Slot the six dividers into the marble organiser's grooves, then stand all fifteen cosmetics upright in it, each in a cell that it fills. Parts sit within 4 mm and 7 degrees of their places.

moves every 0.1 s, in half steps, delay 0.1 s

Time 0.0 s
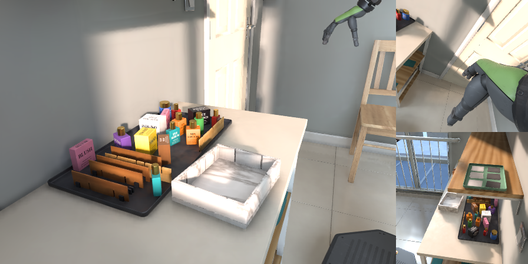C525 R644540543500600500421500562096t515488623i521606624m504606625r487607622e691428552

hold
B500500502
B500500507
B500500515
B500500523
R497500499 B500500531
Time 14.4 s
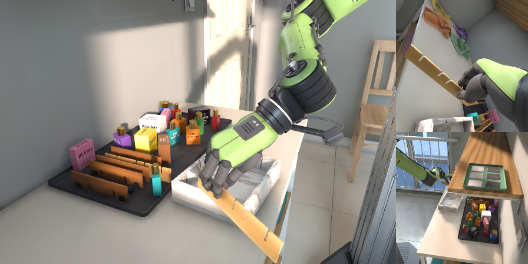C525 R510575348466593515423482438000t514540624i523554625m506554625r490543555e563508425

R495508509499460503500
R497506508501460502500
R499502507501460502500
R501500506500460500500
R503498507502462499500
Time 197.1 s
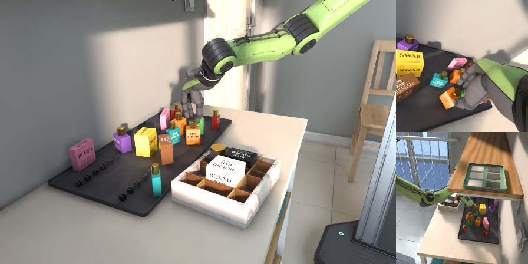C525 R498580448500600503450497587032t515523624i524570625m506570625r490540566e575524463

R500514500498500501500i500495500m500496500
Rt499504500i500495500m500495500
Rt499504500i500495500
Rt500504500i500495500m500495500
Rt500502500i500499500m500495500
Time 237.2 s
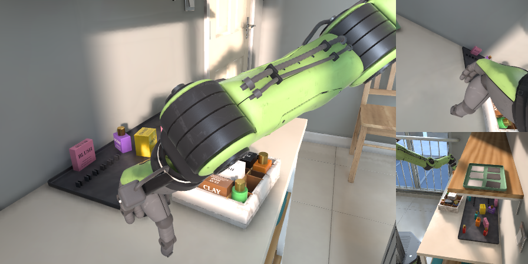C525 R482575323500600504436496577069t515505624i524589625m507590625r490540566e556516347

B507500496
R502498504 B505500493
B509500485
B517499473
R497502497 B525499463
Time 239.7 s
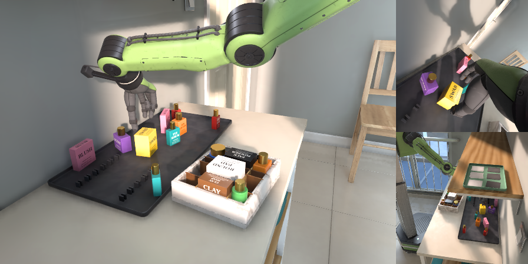C525 R463575432503600503527497596069t515505624i524589625m507590625r490540566e525515385

R501498497
hold
R502498499
hold
hold
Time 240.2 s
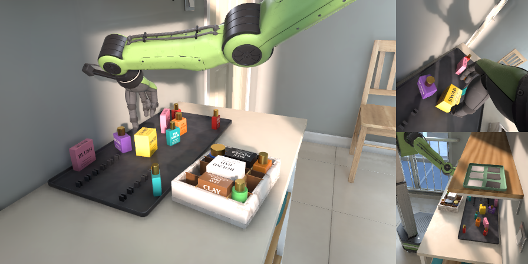C525 R463574433503600502528497596069t515505624i524589625m507590625r490540566e525516385

hold
hold
hold
hold
hold
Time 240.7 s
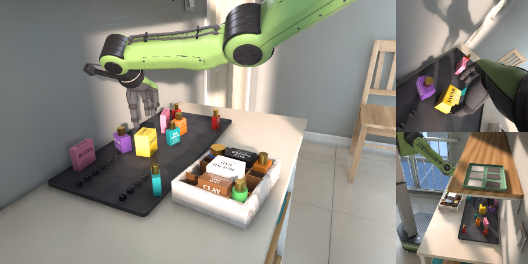C525 R463574433503600502528497596069t515505624i524589625m507590625r490540566e525516385

R500532500497498503500
R501560502496498506500
R502550499
R500520500499500503500
R500510500498500501500
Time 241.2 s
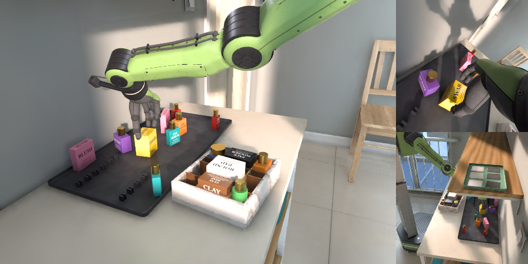C525 R464583433500600500527499596069t515505624i524589625m507590625r490540566e525517383

R500512500498500501500t500506500i500495500m500496500
R500514500499500503500t500507500i500494500m500495500
R500512500t500507500i500494500m500495500
Rt500505500i500494500m500495500
Rt499504500i500494500m500495500
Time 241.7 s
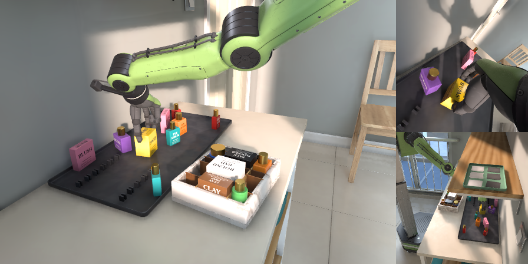C525 R463586433499600499527501596055t516512624i524582625m507584625r490540566e524517382

Rt499504500i500499500m500495500
Rt500499500m500495500
Rt500501500i499499500m499500500
Rt501506500i499496500m500498500r500500499
Rt501512499i499494500m500497499r500500497
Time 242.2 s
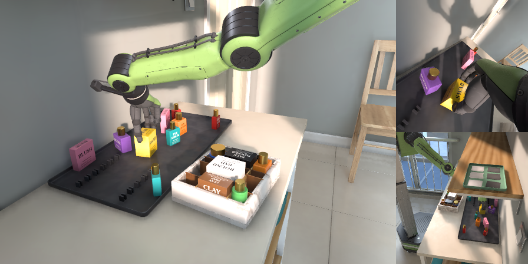C525 R463586433499600499527501596053t515512624i524580625m506581625r490540566e524517382

Rt501513499m500495499
Ri500493500m500494499r500500497
R500490500t500512499i500493499r500500497e500490500
R500476500e500474500
R500458500r500500497e500460500
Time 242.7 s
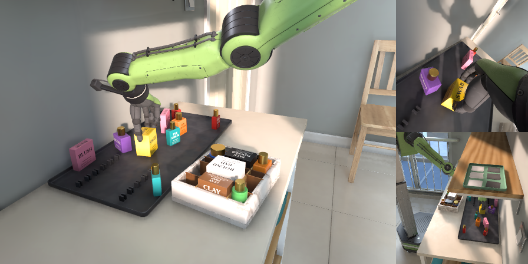C525 R463584434499600499527501596051t515514624i524579625m507580625r490541561e524515382

R502446499e501454502
R502442499r500501497e501452502
R502446499e501452502
R502452499e500454500
R502456499r500501498e499454498
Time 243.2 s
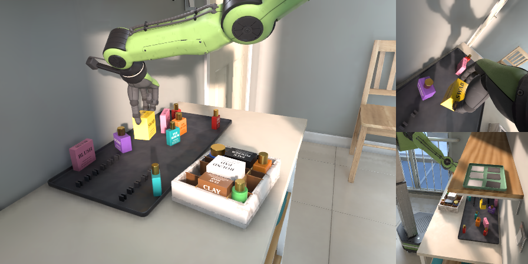C525 R463570434500600500528500596051t515514624i524579625m507580625r490542557e524502383

R502464499e497454497
R500476500e497466497
hold
R499500498
hold
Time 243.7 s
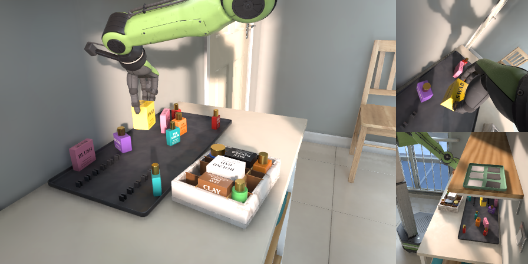C525 R463565433499600499527501596051t515514624i524579625m507580625r490542556e524496382

hold
hold
R500490500
R499482498501500497500
R503474488503506497500
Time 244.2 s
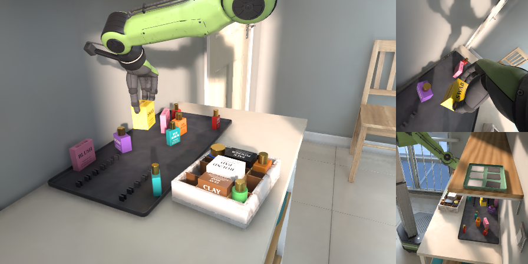C525 R463563433500600500527500596051t515514624i524579625m507580625r490542556e524496382

R509472476503514497500
R517482464502524499500
R520496456502530499500
R516500451500534500500
R509494452498534501500
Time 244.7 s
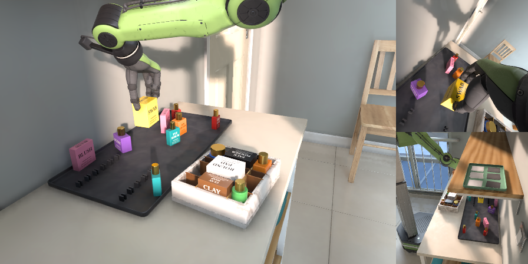C525 R467560424501600501547498588051t515514624i524579625m507580625r490542556e525498381

R506488454498534501500
R505490452498532501500
R506498449500532500500
R506508449501532502500
R507514456500528500500
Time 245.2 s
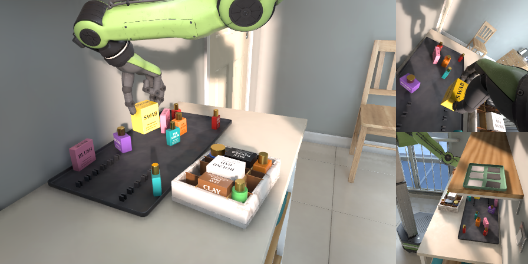C525 R468559412500600501571499570051t515514624i524579625m507580625r490542556e521499375

R507514466502522499500
R504510481500512500500
hold
hold
R500498500500500500500
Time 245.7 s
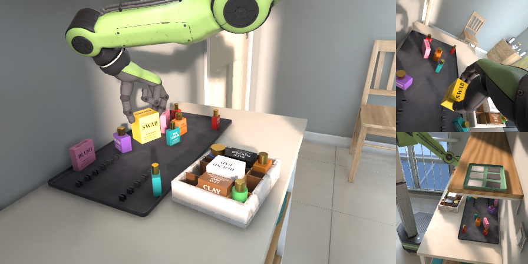C525 R469562407501600501578499562051t515514624i524579625m507580625r490542556e519499372

Rt502512499r500501500 B499500500
B493500504
B482500512
B469500517
B457500518
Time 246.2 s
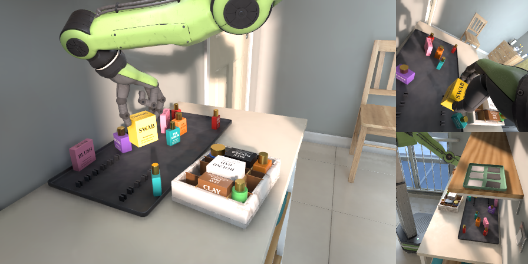C525 R469562401501600502575498566051t516514624i524579625m507579625r490543556e522499369

B447500523
R504498500 B440500531
B436500536
B434499540
B435499541
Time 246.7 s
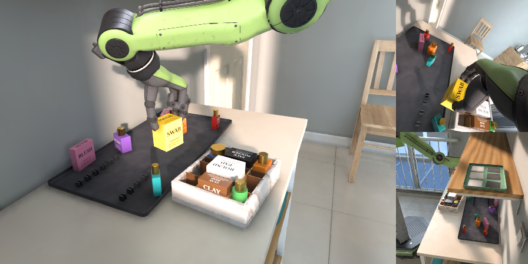C525 R487562394501600502566498575051t516514624i524579625m507579625r490543556e543499369

B440500538
B446500535
B455500532
B466501525
Rt500512498 B478501516
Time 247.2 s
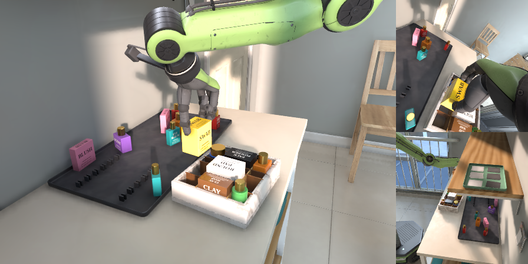C525 R502561390500600501556499583051t516514624i524579625m507579625r490543556e560499371

R496502500
hold
hold
hold
hold
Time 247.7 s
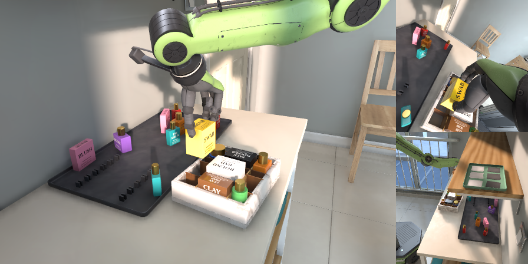C525 R502562388500600502555498583050t515514624i524579625m507580625r490543556e561499370

hold
hold
hold
R499490498 B500500500
R501482497501500497500
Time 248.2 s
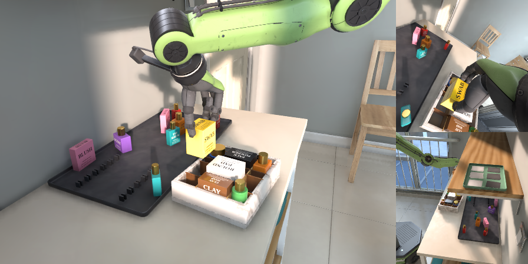C525 R503561388500600502555498583050t515514624i524579625m507580625r490543556e561499370

R502484499
hold
hold
hold
hold
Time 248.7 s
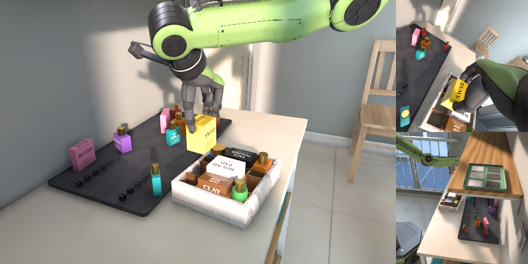C525 R503559388501600502555498583050t515514624i524579625m507580625r490543556e561498371

hold
R500508500e501510502
R500526500e501528502
R500542500e500544500
R499548498e500548500
R499548498e500548500
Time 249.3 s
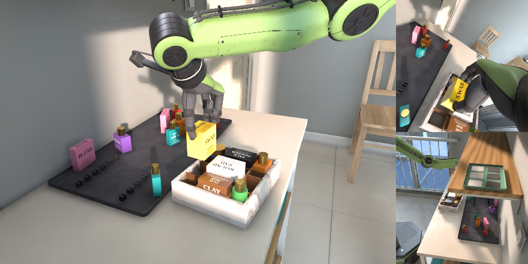C525 R503566388501600502555498583050t515514624i524579625m507580625r490543556e561506371

R500540500e501542502
R500524500e501528502
Re501510502
hold
hold
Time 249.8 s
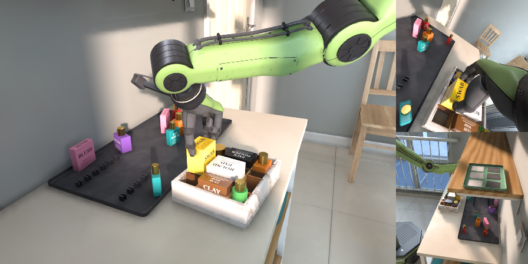C525 R503573388501600502555498583050t515514624i524579625m507580625r490543556e561512371

hold
hold
R500500500500498500500
R500504500
R503508501
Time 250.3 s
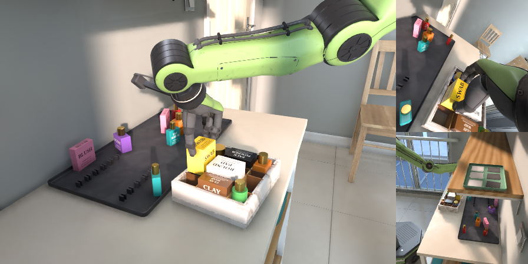C525 R503573388501600502554498584050t515514624i524579625m507580625r490543556e561512371

R502510499
R500510500
R500506500
R500502500500500500500
hold
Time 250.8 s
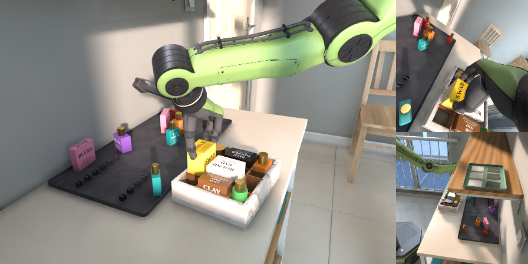C525 R503575389501600501554498584050t515514624i524579625m507580625r490543556e561513371

hold
R500510500
R503522501498500501500
R503528501
R501526502496500502500
R500522500
R502518499
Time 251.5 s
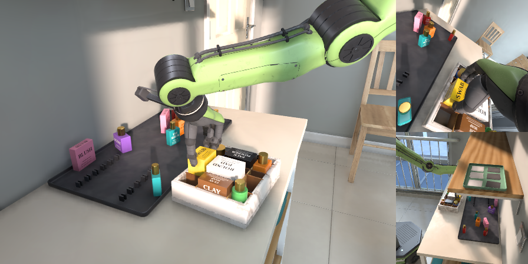C525 R503581389500600500554500584050t515514624i524579625m507580625r490543556e560512369

R502514499
R501508502499500503500
hold
hold
R502500499
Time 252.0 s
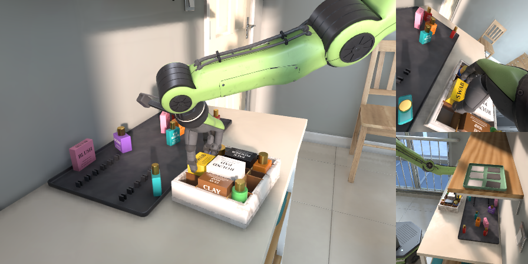C525 R503583389499600499554501584050t515514624i524579625m507580625r490543556e560512368

hold
Rt500509499i499495499m500496499
R500498500t500503500i500498500m500499500
R500496500500500500500t500499500i500501500m500501500
Rt500498500i500502500m500502500
R500496500t500498500i500503500m500503500
R500494500
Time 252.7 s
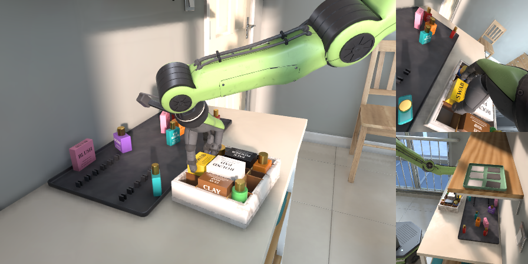C525 R503583389499600499554501584055t515511624i524581625m507581625r490543556e560512368

R500490500t500499500m500501500
R502484499501500497500r500499503
R502474499503500497500r500499505
R500464500r500499505
R499456503504500498500r500499505
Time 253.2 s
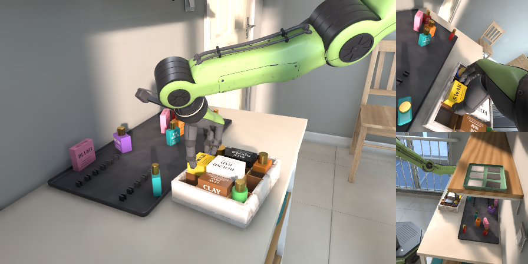C525 R503579389501600501554499584057t515510624i524582625m507583625r490542559e561513370

R497454512504494498500r500499505
R492460526502484499500t500505500i500496500m500496500r500498505
R485478544499474498500t500513500i500488500m500488500r500499503
R479496555499468498500t500504500i500495500m500495500
R475502562500464500500t500505500i499498500m500498500r500500499
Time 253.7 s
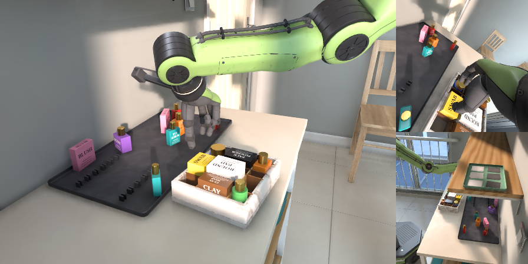C525 R501570396502600502543497590042t515518624i524575625m507576625r490540566e562512377

R476502559502464499500t500501500i500497500m500497500r500500501
R480508553502462499500t500503500i500495500m500495500r500500501
R485518546504464498500t500504500r500500501
R492528532504470498500t500502500i500499500r500500499
R498530521501476497500t501507499i499497500m499497499r500500498
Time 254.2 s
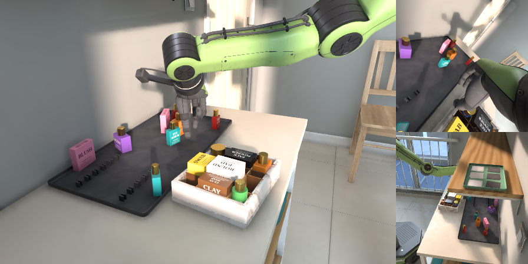C525 R496573410503600505511495599035t515521624i524571625m507571625r490540567e566512384

R500520509502486499500t500501500i500499500m500499500r500500499
R501508502t500504499i500497499m500497499r500500499
Rt500499500i500501500m500501500r500500501
hold
Rt500498501
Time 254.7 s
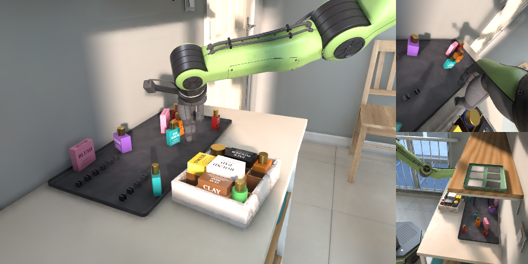C525 R496576411503600506503494600031t515524624i523570625m506570625r490540566e567513385

hold
hold
R499500498
hold
R499500498500500500500
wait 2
B500500497
B500500489
B500500476
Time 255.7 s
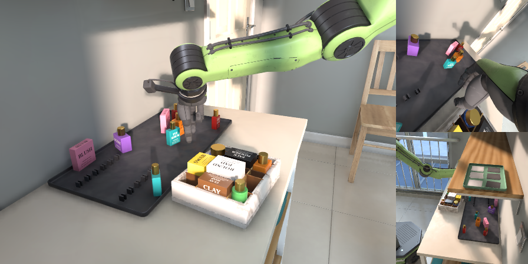C525 R496576413503600505504495600032t515523625i523570625m506570625r490540566e567513386

R502500504 B500500463
B500500452
R502500504 B500500442
B500500434
B500500428
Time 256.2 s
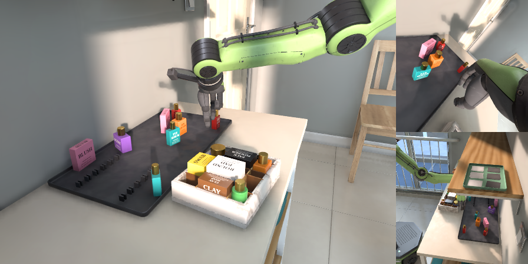C525 R514576442504600505522494597032t515523625i523570625m506570625r490540566e579513403

R501500502 B500500423
B500500421
B500500420
B500500421
B500500425
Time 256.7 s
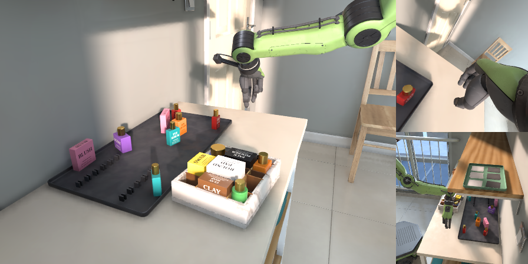C525 R552577481505600504548494587032t515523625i523570625m506570625r490540566e603513424

B500500431
B500500440
R499498498 B500500449
R498498496 B500500460
B500500471
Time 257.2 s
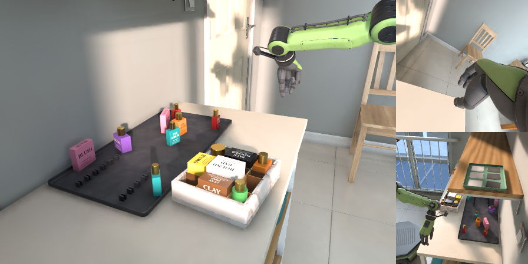C525 R586576501505600502565495575032t515523625i523570625m506570625r490540566e624513435

B500500484
R497498497 B503500495
B513500500
B528500501
R496502500 B543500500
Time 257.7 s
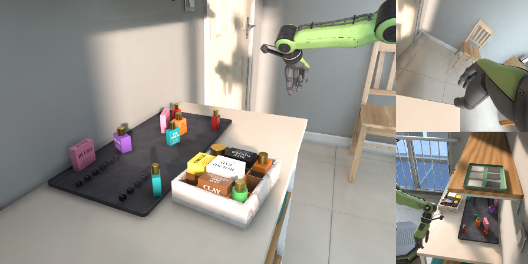C525 R586576503505600502568495574032t515523625i523570625m506570625r490540566e622513437

R494504501499500498500 B553500500
B559500500
B559500500
B554500499
B545500499
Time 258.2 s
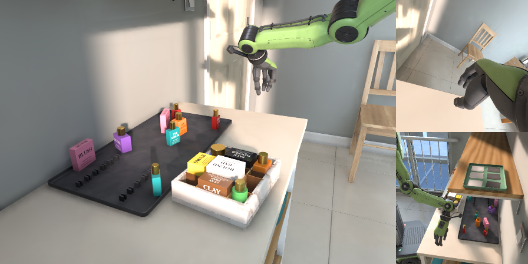C525 R556577507506600502567494574032t515523625i523570625m506570625r490540566e593513440

B533500500
B518500500
B505500505
B499500517
B499500534
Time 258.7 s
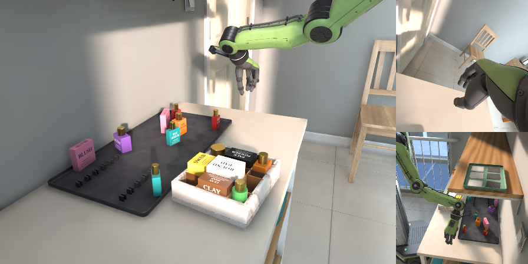C525 R545576507506600502566495575032t515523625i523570625m506570625r490540566e582513441

R495500498 B500500550
R489502496 B500500563
B500500570
B500500571
R504496498 B500500569
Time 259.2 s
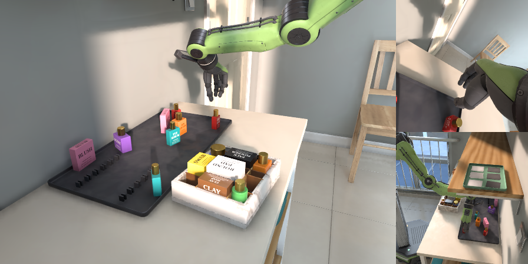C525 R509576485505600503548495587032t515523625i523570625m506570625r490540566e560513429

B500500563
R498500501 B500500554
B500500539
R502500504 B500500522
hold
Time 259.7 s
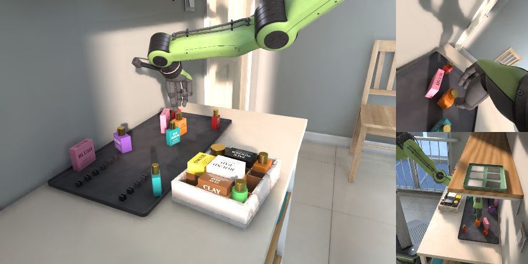C525 R485576463504600504532495594032t515523625i523570625m506570625r490540566e545513417

R502500504
hold
R500500500
hold
hold
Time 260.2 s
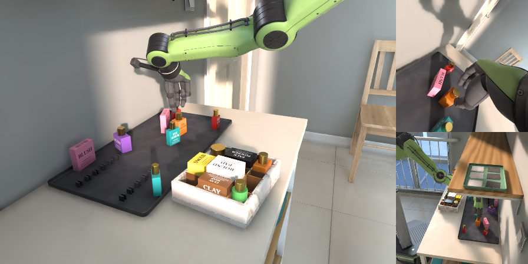C525 R485576464504600504533495594032t515523625i523570625m506570625r490540566e545513417

R502506505498504501500
R505512511498506501500
R503512507498506501500
R501512502499502503500
R500516500
